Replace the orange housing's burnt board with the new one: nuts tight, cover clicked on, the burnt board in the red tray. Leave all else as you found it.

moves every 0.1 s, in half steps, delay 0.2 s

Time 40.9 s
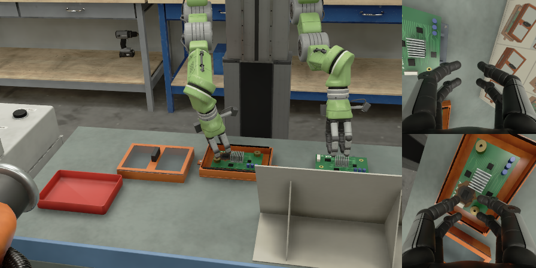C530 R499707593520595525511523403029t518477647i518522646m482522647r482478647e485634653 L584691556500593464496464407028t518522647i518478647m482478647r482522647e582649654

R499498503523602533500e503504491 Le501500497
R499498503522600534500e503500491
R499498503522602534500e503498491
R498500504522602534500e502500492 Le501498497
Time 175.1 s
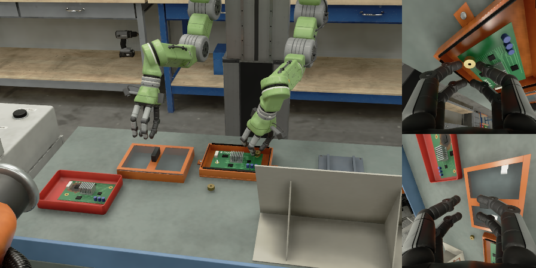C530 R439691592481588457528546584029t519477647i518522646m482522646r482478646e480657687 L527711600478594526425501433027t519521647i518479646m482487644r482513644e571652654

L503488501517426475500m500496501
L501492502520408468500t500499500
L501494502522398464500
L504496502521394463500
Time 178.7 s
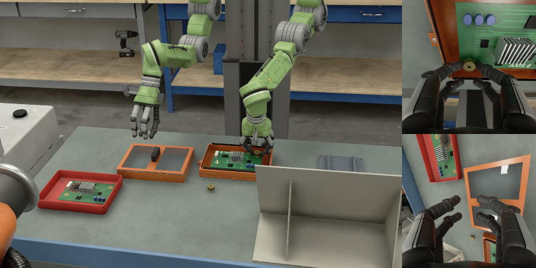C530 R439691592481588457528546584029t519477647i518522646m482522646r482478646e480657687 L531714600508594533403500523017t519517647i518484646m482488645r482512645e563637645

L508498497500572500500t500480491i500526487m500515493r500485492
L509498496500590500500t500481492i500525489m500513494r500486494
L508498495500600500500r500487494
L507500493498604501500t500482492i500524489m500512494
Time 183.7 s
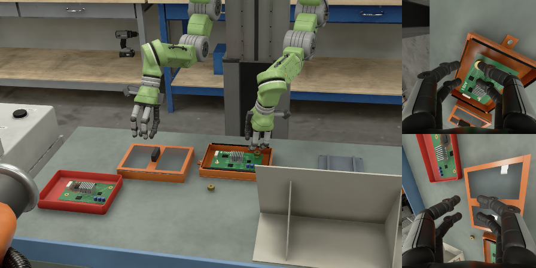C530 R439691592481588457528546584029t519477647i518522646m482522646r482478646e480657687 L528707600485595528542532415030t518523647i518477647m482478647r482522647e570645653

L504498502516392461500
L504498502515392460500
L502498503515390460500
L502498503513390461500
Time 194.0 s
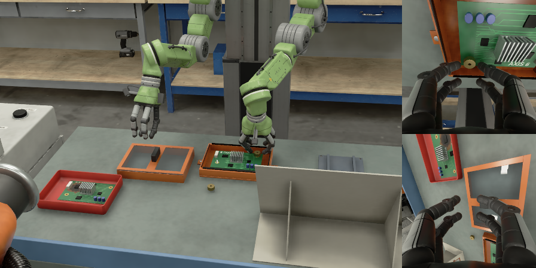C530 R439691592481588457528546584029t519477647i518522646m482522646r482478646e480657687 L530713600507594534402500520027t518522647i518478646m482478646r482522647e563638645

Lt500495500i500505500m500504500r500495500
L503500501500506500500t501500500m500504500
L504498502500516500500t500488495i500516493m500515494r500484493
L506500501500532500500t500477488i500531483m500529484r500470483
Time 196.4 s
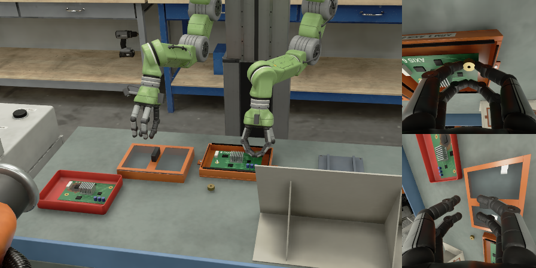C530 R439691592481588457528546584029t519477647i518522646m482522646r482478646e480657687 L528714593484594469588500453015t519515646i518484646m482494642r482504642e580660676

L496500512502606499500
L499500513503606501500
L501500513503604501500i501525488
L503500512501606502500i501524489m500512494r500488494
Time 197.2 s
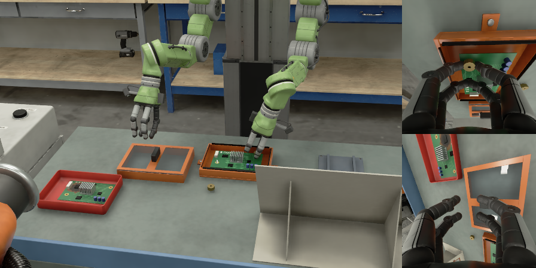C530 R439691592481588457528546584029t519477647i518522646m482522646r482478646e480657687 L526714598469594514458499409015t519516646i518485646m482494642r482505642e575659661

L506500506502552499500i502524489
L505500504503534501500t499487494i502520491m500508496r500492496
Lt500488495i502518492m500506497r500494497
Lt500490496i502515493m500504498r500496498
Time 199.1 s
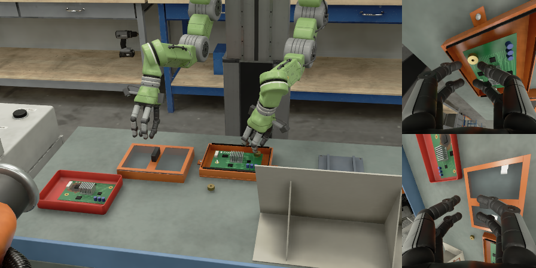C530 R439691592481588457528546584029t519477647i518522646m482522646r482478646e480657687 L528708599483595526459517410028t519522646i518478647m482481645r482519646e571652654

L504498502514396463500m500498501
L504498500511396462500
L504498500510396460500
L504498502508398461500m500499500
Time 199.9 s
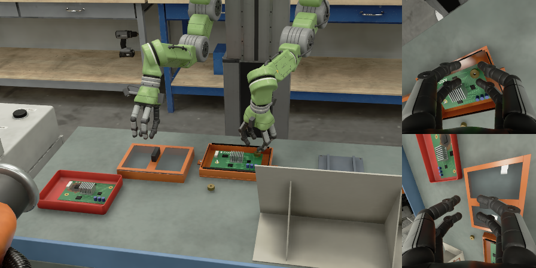C530 R439691592481588457528546584029t519477647i518522646m482522646r482478646e480657687 L529708599498597524588513455029t519522647i518478647m482478646r482522646e567641652

L506498501495396463500
L503498501493394464500e489482490
L503498501491396463500e488494493
L506500501488396463500
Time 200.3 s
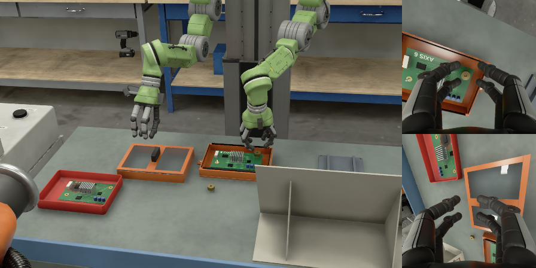C530 R439691592481588457528546584029t519477647i518522646m482522646r482478646e480657687 L530708599508597523591484539029t519522647i518478647m482477646r482522646e565636650

L506500501486396464500e490496492
L506498501485396465500e490500495
L504498502482396464500e490502495
Re499498498 L504498502479398464500e490502495
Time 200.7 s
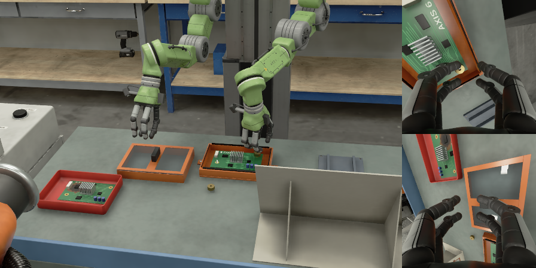C530 R439691592481588457528546584029t519477647i518522646m482522646r482478646e480658687 L532708599515596523542473587029t519522647i518478647m482477646r482522646e563636649

L504502502477398465500
L506506501474400467500
L506514501475406468500
L504514502480430477500
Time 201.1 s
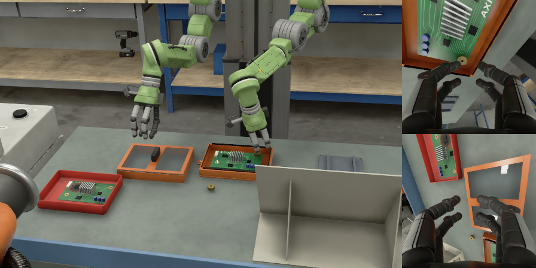C530 R439691592481588457528546584029t519477647i518522646m482522646r482478646e480657687 L532708599524595522466487593029t519522647i518478647m482477646r482522646e561634648

L501508502490466488500
hold
hold
hold
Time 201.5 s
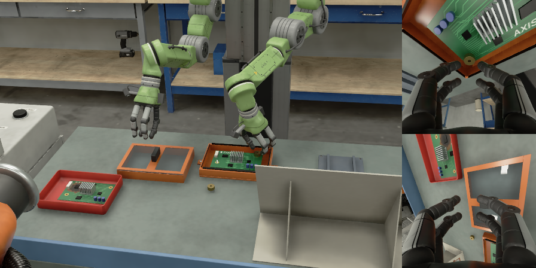C530 R439691592481588457528546584029t519477647i518522646m482522646r482478646e480657687 L533710599527594522437500578029t519522647i518478647m482477646r482522646e559633647

L501506502
Re499498498 L503514501e500516500
L503516501499502503500e501522502
L501516502t500497500i500503500m500502500r500498500
Lt500495500i500505500m500505500r500496500
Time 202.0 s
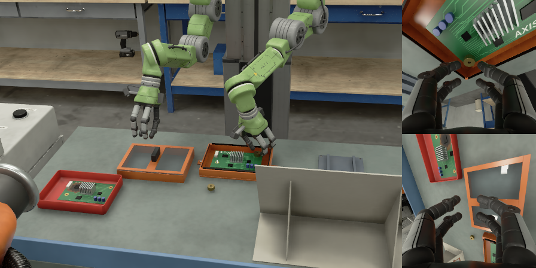C530 R439691592481588457528546584029t519477647i518522646m482522646r482478646e480657687 L533712599527594521438500578029t519522647i518478647m482477646r482522646e559635647

L501502502t500495500i500505500
Lt500495500i500505500m500504500r500496500
Lt500499500i500504500m500505500r500496500
Lt500494498i500507498m500507498r500494498
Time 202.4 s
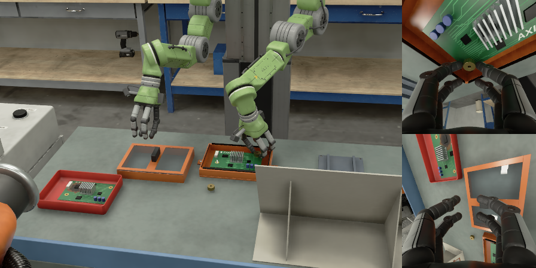C530 R439691592481588457528546584029t519477647i518522646m482522646r482478646e480658687 L533714599526594521438500579020t519518647i518482647m482481646r482519646e559636647

Lt500483492i500524489m500523490r500478490
Lt500476488i500533482m500530483r500470484
Lr500475486
Lt499479491i500528486m500516492r500484492
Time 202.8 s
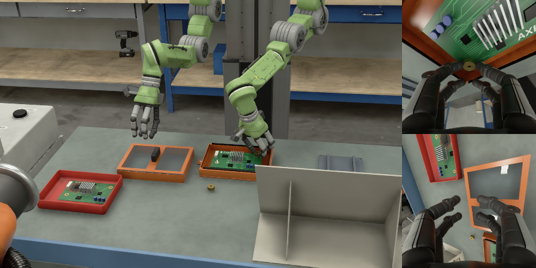C530 R439691592481588457528546584029t519477647i518522646m482522646r482478646e480658687 L533714599526594521438500579015t519516646i518484646m482495642r482506642e559636647

Lt499485494i500521491m500508497r500492497
hold
L501498502500502500500t500485494m500509496r500491496
L503498501500508500500t500481492i500526488m500514493r500487493
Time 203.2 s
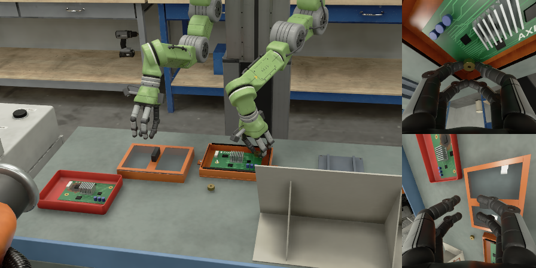C530 R439691592481588457528546584029t519477647i518522646m482522646r482478646e480658687 L533714599526594521438500579016t518516646i518484646m482494642r482506642e559636647

L503498501500516500500t500478490i500530485m500518490r500482491
L504498500500528500500t500479491i500529486m500516491r500484492
L503498498500540500500t500483493i500524489m500511494r500489495
L503500498500550500500t500484493i500522490m500510495r500491495
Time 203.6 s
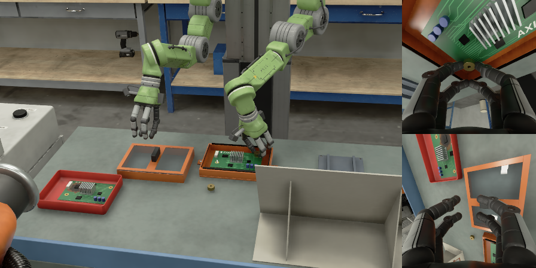C530 R439691592481588457528546584029t519477647i518522646m482522646r482478646e480658687 L533714599529594518448500585015t519516646i518484646m482495642r482506642e559637648

L502500496498554501500t499485494i500522491m500509496r500491496
L503500498498536501500t499481492i500526487m500513493r500487493
Lt499478490i500530484m500517490r500482490
L497498499500502500500t500476488i500534481m500521487r500479487
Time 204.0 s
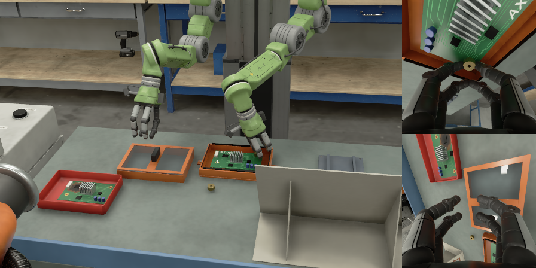C530 R439691592481588457528547584029t519477647i518522646m482522646r482478646e480658687 L534714598533594507478500598015t518515646i518484646m482495642r482506642e561640652

Lt500474486i500538477m500525484r500475484
Lt500478490i500531484m500521488r500480488
Lt500492497i500511496m500507497r500493497
Lt500501500i500499500m500499500r500501500
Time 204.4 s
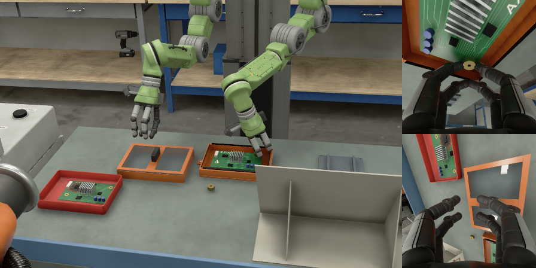C530 R439691592481588457528546584029t519477647i518522646m482522646r482478646e480658687 L534714597534594507479500598015t518516646i518484646m482495643r482506642e560640652

Lt500501500i500498500m500499500r500502500
Lt500502500i500498500m500498500r500502500
L498500501t500502500i500498500m500498500r500502500
Lt500504500i500496500m500493501r500506501
Lt500504499i500495500m500490502r500509502
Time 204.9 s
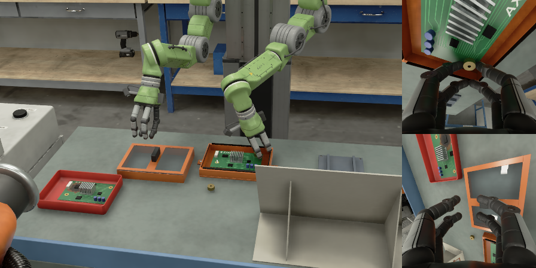C530 R439691592481588457528546584029t519477647i518522646m482522646r482478646e480658687 L534714597533594507479500598021t518518647i518482646m482492643r482508643e560640652

Lt500502500i500495500m500490503r500510503
Li500495500m500492503r500508503
Lm500495502r500505502
L501496502m500497501r500503501
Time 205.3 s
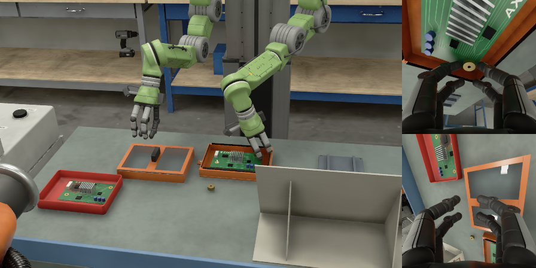C530 R439691592481588457528546584029t519477647i518522646m482522646r482478646e480658687 L533714597533594507479500598028t518522647i518477646m482482646r482518645e560640652

L501494502500496500500i500500501m500497501
L500490504498476501500i500503501
L499488506498452501500i500503500r500501500
L500496507500440500500
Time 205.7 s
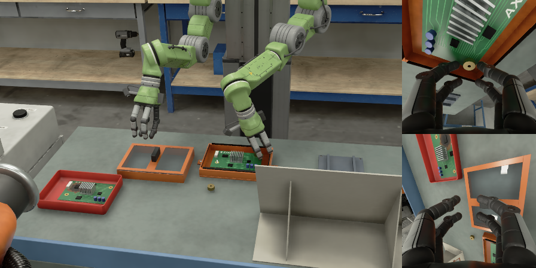C530 R439691592481588457528546584029t519477647i518522646m482522646r482478646e480658687 L533713597532594509472500596030t518521647i518476647m482479647r482520646e560639651

L499504506502442499500
L499508506502464499500
L499508503t500497500i500503500m500503500r500498500
Lt500495500i500505500m500505500r500496500
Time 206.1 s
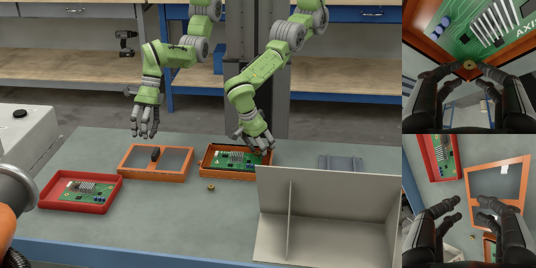C530 R439691592481588457528546584029t519477647i518522646m482522646r482478646e480658687 L532713599527594521439500579027t518521647i518478646m482479647r482521646e559635647

Lt500495500m500505500
Lt500495500i500505500m500505500r500496500
Lt500499500i500501500m500501500r500500501
Lt500489495i500516493m500516493r500485494
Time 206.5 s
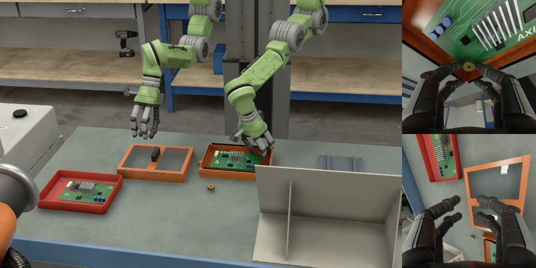C530 R439691592481588457528547584029t519477647i518522646m482522646r482478646e480658687 L532714599527594521439500579019t518517647i518482647m482484647r482517646e559635647

Lt500480490i500528486m500527486r500474487
Lt500471484i500540476m500537476r500463477
Lt500470482i500541473m500529479r500470479
Lt500469482i500542473m500529479r500470479
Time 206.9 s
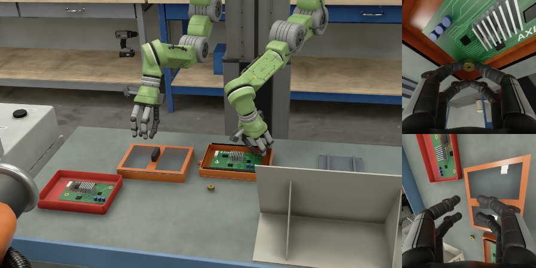C530 R439691592481588457528546584029t519477647i518522646m482522646r482478646e480658687 L532714599527594521439500579014t518515646i518484645m482496641r482506642e559636647

Lm500529480r500470480
L503498501500506500500
L504498500500516500500
L504498500498528501500
L503498498498538501500
L504498495500550500500
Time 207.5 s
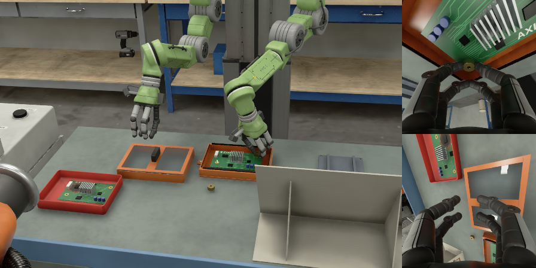C530 R439691592481588457528546584029t519477647i518522646m482522646r482478646e480658687 L533714599529594519445500584014t519515646i518484645m482496641r482506642e559636648

L504498495500554500500
L503498498500536500500
hold
hold
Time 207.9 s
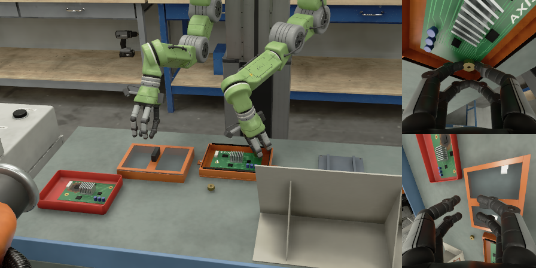C530 R439691592481588457528546584029t519477647i518522646m482522646r482478646e480658687 L533714598533594508476500597014t519515646i518484646m482496641r482506642e560639651

L502498499500526500500
L502498496498548501500
L501498497498538501500
L502498499
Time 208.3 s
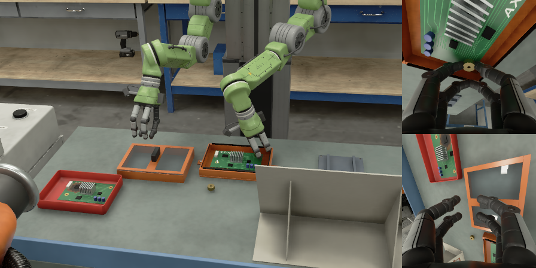C530 R439691592481588457528546584029t519477647i518522646m482522646r482478646e480658687 L533714597534594502495500600014t519515646i518484646m482496641r482506642e561641654

hold
hold
L501498497500526500500
L500498496500546500500
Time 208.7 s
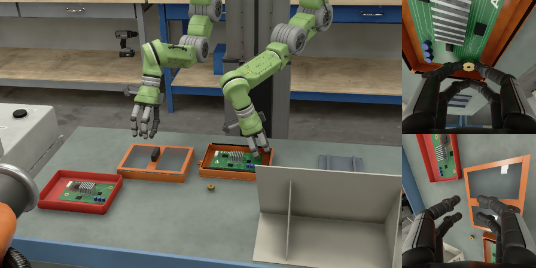C530 R439691592481588457528546584029t519477647i518522646m482522646r482478646e480658687 L533714597534594499501500600014t519514646i518484646m482496641r482506642e561641655

L501498497500536500500
hold
L507500500500504500500
L507500500
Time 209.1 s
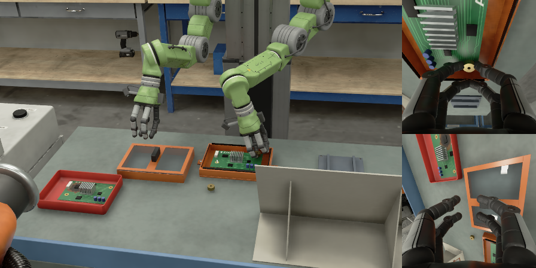C530 R439691592481588457528546584029t519477647i518522646m482522646r482478646e480658687 L533714596533594492523500597013t519514645i518485646m482496641r482506642e563643657

hold
L507498500499504498500
L506498498499524498500t499470483i501541473
L505500497500544500500i501541473
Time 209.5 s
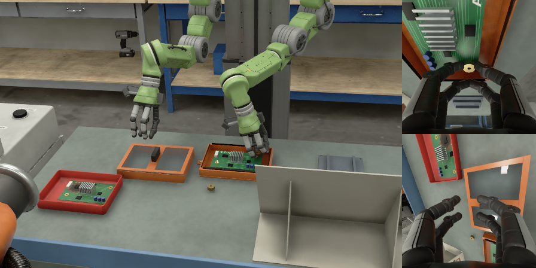C530 R439691592481588457528546584029t519477647i518522646m482522646r482478646e480658687 L533714596533594492524500597013t519514645i518485646m482496641r482506642e563643658

L505500497500534500500i502541473
Li502541473
L512500497499502498500i502539474
Li502539475
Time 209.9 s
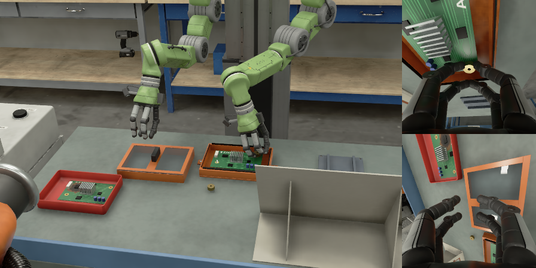C530 R439691593481588457528547584029t519477647i518522646m482522646r482478646e480658687 L531714595530594485545500589010t520513645i518487645m482496641r482506642e565645661

Lt499478489i502530483m500523486r500477486
Lt499492497i501511496m500508496r500491496
Lt500501500i500499500m500499500r500500501
Li500499500r500501500
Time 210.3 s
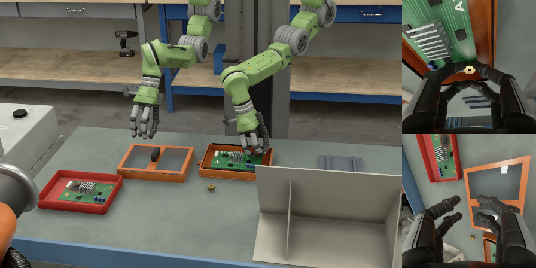C530 R439691592481588457528546584029t519477647i518522646m482522646r482478646e480658687 L531714595530594485545500589011t520514646i518487645m482496642r482506642e565645661

Lt500501500i500499500m500499500r500502500
Lt499500499i500500499m500499499r500502499
Lt499502499i500498499m500494500r500505500
Lt499504499i500496500m500489502r500508502
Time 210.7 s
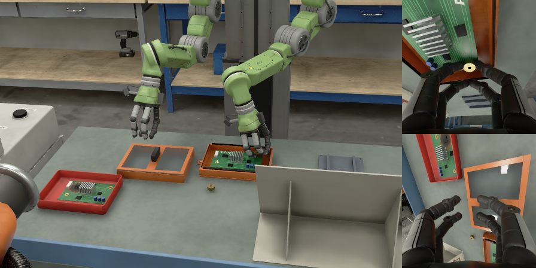C530 R439691592481588457528546584029t519477647i518522646m482522646r482478646e480658687 L533714595530594485545500589019t520518646i518483646m482493642r482509642e566645661

Lt499505500i500495501m500488504r500510503
Lt499503501m500490504r500508503
L501498502i500498501r500506502
L501496502t500499501m500497501
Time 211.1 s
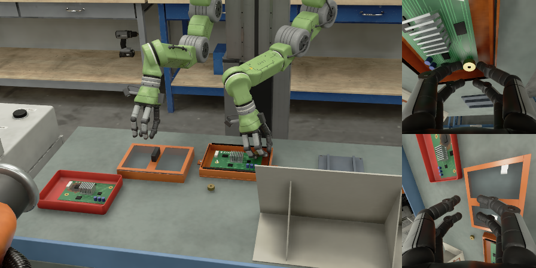C530 R439691592481588457528546584029t519477647i518522646m482522646r482478646e480658687 L533714595530594484545500589027t519522646i518479646m482482645r482518645e566645661

L501494502500496500500i500499501r500502501
L502490503500470504500m500499500
L502488506501440509500
L501490509501426509500i500501500
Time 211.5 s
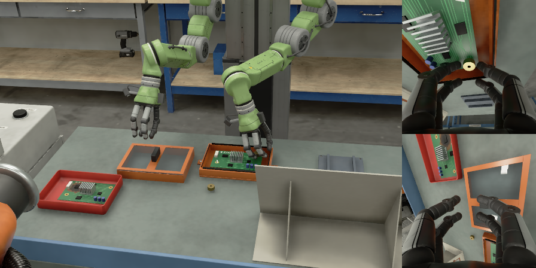C530 R439691592481588457528546584029t519477647i518522646m482522646r482478646e480658687 L533713595531594487537501593027t519521647i518478647m482479646r482521646e565644660

L499496510502422506500
L498498508503422501500
L501500509503422498500
L501502509504422495500
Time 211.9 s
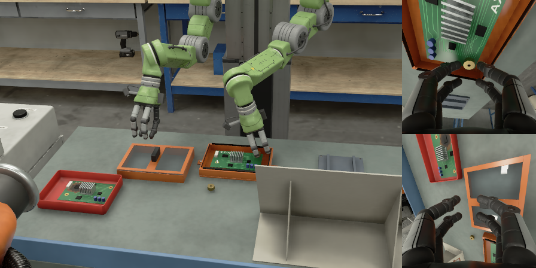C530 R439691592481588457528546584029t519477647i518522646m482522646r482478646e480658687 L533712597529595507475500597027t519521647i518478647m482479646r482521647e562639653

L503506508503428493500
L502508506501456494500
L502508503501484497500t500497500i500504500m500502501r500497500
Lt500495500i500506500m500504501r500495500
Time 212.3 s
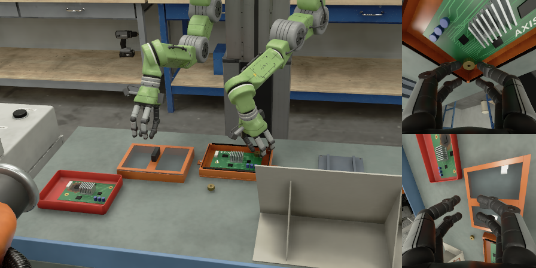C530 R439691592481588457528546584029t519477647i518522646m482522646r482478646e480658687 L532714599527594521439500579026t519521647i518479647m482479646r482521647e559634647

Lt500495500m500504500
Lt500496500i500505500m500505500r500495500
Lt500492497i500512495m500512495r500489496
Lt500482491i500527486m500526487r500475487
